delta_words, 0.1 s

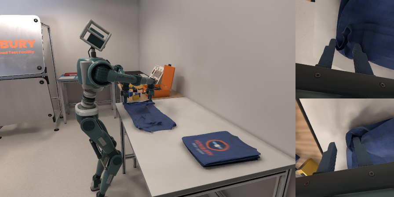R 13 541 1818, -11 94 32, 27 34 -90, 33. L -222 542 1751, -9 95 31, 27 32 -91, 33. Base. Camera 581, 0 28 96, 100 1 0

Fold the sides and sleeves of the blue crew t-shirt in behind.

R up 5 L up 4 away 1 tipaway 0 B500500500
